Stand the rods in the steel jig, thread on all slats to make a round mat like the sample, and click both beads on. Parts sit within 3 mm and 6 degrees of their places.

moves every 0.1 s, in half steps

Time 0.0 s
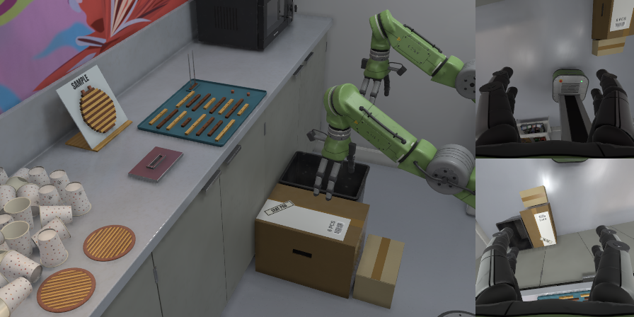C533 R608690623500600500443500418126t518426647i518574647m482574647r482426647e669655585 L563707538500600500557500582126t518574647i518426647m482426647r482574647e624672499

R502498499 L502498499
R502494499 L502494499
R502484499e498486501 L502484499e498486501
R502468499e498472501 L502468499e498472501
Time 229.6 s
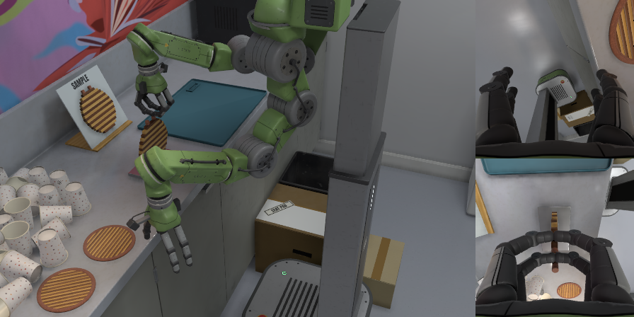C533 R432685601503600508591500460000t518492630i518505630m482506628r482494628e501642616 L449718486500600500441500580126t518574647i518426647m482426647r482574647e507680531

R502484501t500498499i500502499m500501501r500499501
Rt500492500i500509500m500508501r500492501
Rt500489501i500514501m500512501r500488501
Rt500491501r500489501
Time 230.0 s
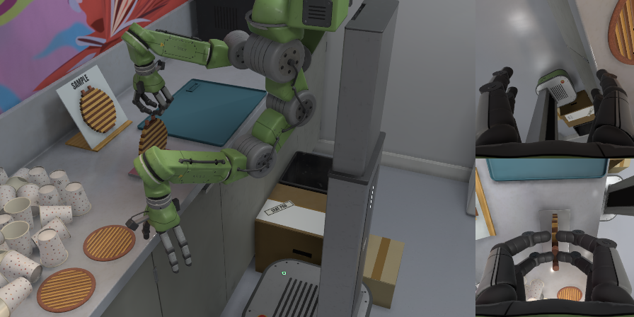C533 R432683601506599513591500460010t518486630i518512630m482512630r482488630e500639615 L449718486500600500441500580126t518574647i518426647m482426647r482574647e507680531

hold
Ri500503500
hold
Ri500499500
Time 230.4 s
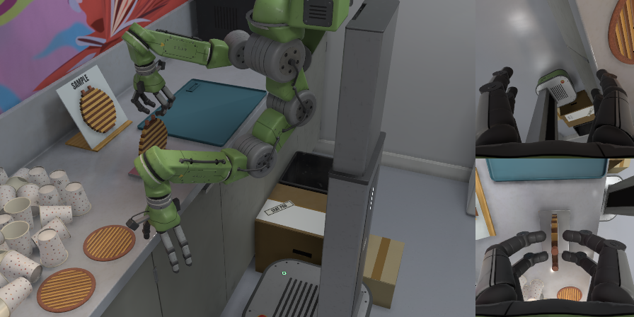C533 R432683601506599513591500460022t518481631i518519631m482518631r482482631e500639614 L449718486500600500441500580126t518574647i518426647m482426647r482574647e507680531

Rt500501500m500499500r500501500
Ri500499500
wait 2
R502506501
R502512501
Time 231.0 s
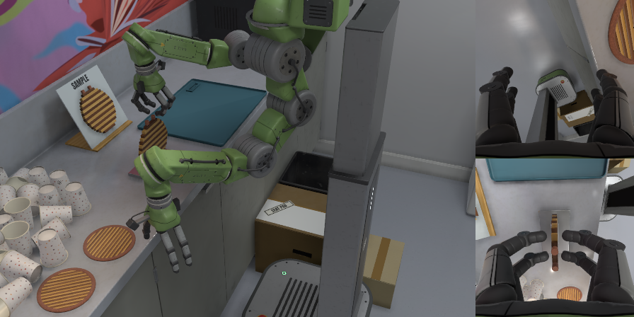C533 R432683601506599513591500460020t518482631i518518631m482518631r482482631e500639614 L449718486500600500441500580126t518574647i518426647m482426647r482574647e507680531

R504516501
R504514501
R504510501
hold
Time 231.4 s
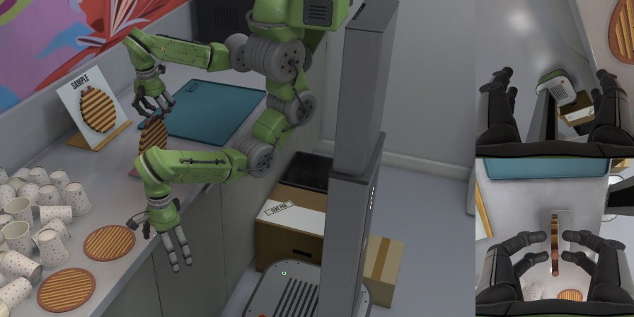C533 R432686601506599513591500460020t518482631i518518631m482518631r482482631e500641614 L449718486500600500441500580126t518574647i518426647m482426647r482574647e507680531

hold
Rt500503500i500497500m500497500r500503500
Rt500505500i500495500m500494500r500505500
Ri500495500r500505500
Rt500504500i500495500m500494500r500505500
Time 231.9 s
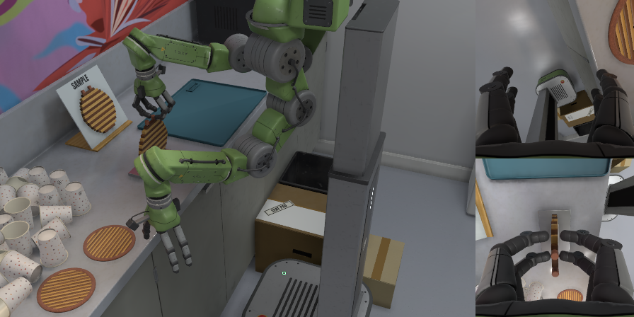C533 R432686601506599513591500460012t518486631i518515631m482513631r482486631e500642614 L449718486500600500441500580126t518574647i518426647m482426647r482574647e507680531

Rt500503500i500495500m500497500r500503500
Rt500503500i500495500m500500499r500500499
Rt500504500i500495500m500500499r500500499
Rt500504500i500495500
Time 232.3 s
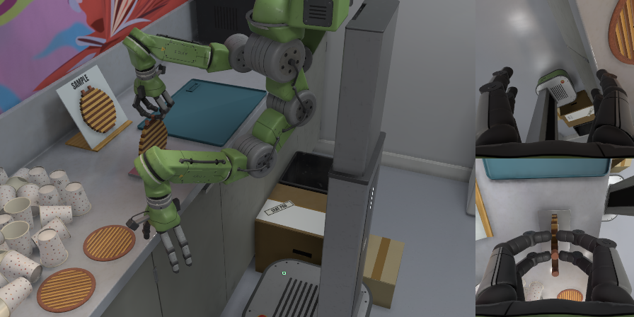C533 R432686601506599513591500460003t518490631i518509631m482513631r482486631e500641614 L449718486500600500441500580126t518574647i518426647m482426647r482574647e507680531

Rt500504500i500495500
Rt500504500
Rt500500499i500499499m500498499r500502499
Rt500501498i500497497m500496498r500504498
hold
Rt500503498i500494497m500494497r500506497
Rt500502499i500497498m500496498r500504498
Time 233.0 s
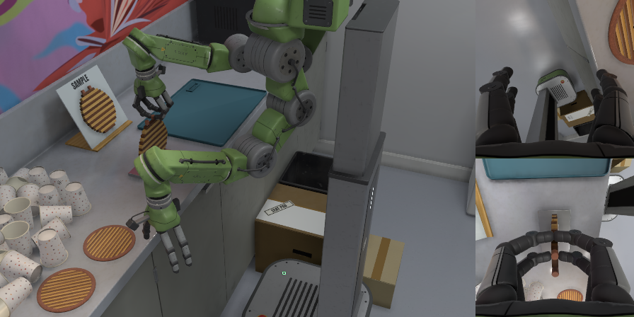C533 R432686601506599513591500460000t518493630i518505630m482512631r482487630e500642614 L449718486500600500441500580126t518574647i518426647m482426647r482574647e507680531

Rm500496498
R504496501i500497499
R504492501
R504488501
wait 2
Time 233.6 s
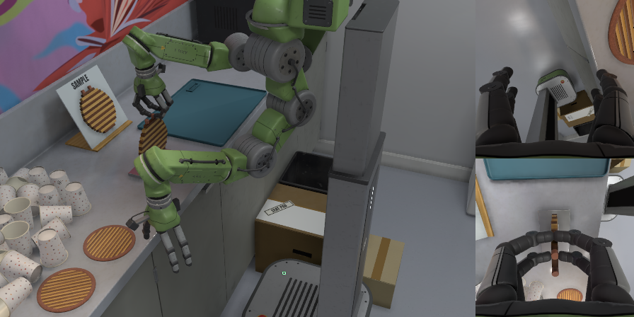C533 R432685601506599513591500460000t518493630i518505630m482512631r482487630e500641614 L449718486500600500441500580126t518574647i518426647m482426647r482574647e507680531

hold
R501502502
R501508502t500501499i500498498
Rt500498500i500501499m500498499r500502499
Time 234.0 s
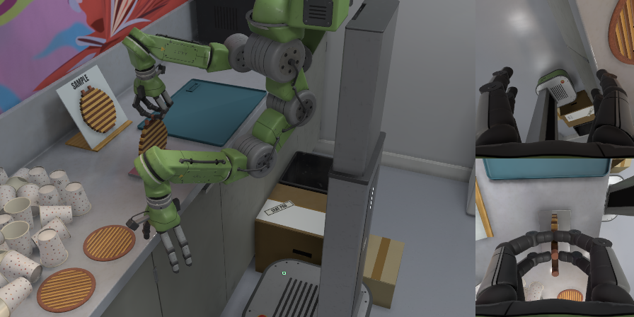C533 R431686601506599513591500460000t518492630i518505630m482512631r482487630e500641614 L449718486500600500441500580126t518574647i518426647m482426647r482574647e507680531

R504500501t500493501i500508500m500503500r500498500
Rt500490501i500513500m500505500r500495500
Rt500492500i500511501m500506500r500495500
hold
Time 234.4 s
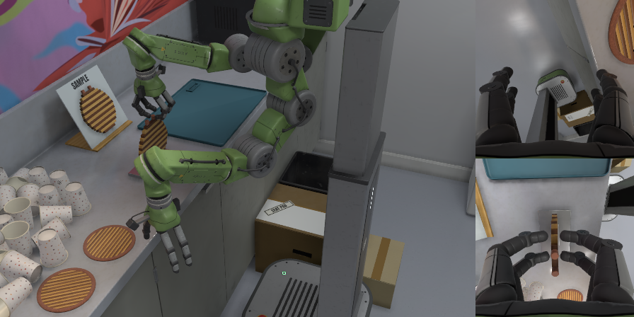C533 R432686601506599513591500460017t518483631i518516630m482517631r482483631e500642614 L449718486500600500441500580126t518574647i518426647m482426647r482574647e507680531

Rm500502500
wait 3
R504496501
R504478501
R503458503t500498500i500503500m500502500r500498500
